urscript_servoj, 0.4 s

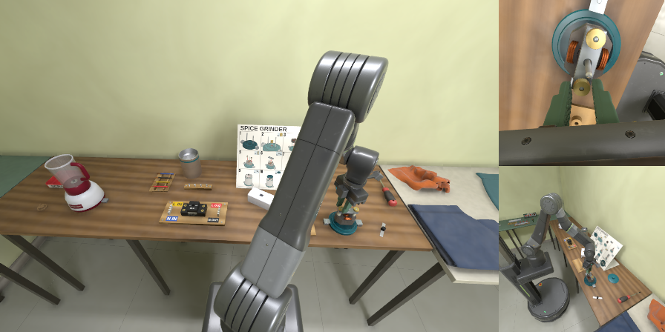R joints 34 44 88 0 48 -143, 436 -331 109, 0 0 -100, -95 -33 0, 23. Torso joints 487. Base. Camera -84 1 738, 76 3 -64, 4 -100 0
servoj([0.5917, 0.7652, 1.5416, 0.0057, 0.8327, -2.4977])
rq_move(202)
set_torso([0.487])
set_base([0.000, 0.000, 0.0000])

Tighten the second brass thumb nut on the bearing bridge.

servoj([0.5910, 0.7666, 1.5383, 0.0062, 0.8361, -2.4973])
rq_move(223)
